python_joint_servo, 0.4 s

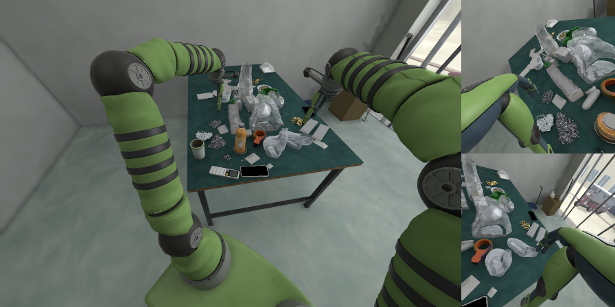R joints -49 40 -21 68 -22 55 46, 677 88 367, -5 12 -99, 99 -9 -6, 97, tips 15 -13 145, 23 98 144, 6 101 144. L joints 13 11 0 91 -46 47 38, 614 522 319, -7 4 -100, -81 -58 3, 118, tips 15 26 142, 23 -109 144, 6 -109 144. Torso joints 380. Camera 38 47 742, 55 38 -74, 57 -82 0
right.servo_j([-0.853, 0.704, -0.373, 1.186, -0.385, 0.958, 0.805])
right.gripper.move(0.097)
right.move_thumb(0.015, -0.013, 0.145)
right.move_index(0.023, 0.098, 0.144)
right.move_middle(0.006, 0.101, 0.144)
left.servo_j([0.234, 0.188, 0.001, 1.584, -0.801, 0.815, 0.672])
left.gripper.move(0.118)
left.move_thumb(0.015, 0.026, 0.142)
left.move_index(0.023, -0.109, 0.144)
left.move_middle(0.006, -0.109, 0.144)
torso.move(0.380)

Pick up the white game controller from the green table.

right.servo_j([-0.851, 0.720, -0.362, 1.155, -0.346, 0.983, 0.850])
right.gripper.move(0.092)
right.move_thumb(0.015, -0.009, 0.145)
right.move_index(0.023, 0.092, 0.144)
right.move_middle(0.006, 0.097, 0.144)
left.servo_j([0.083, 0.440, -0.074, 1.435, -1.004, 0.974, 1.147])
left.gripper.move(0.102)
left.move_thumb(0.015, 0.018, 0.143)
left.move_index(0.023, -0.096, 0.144)
left.move_middle(0.006, -0.102, 0.144)
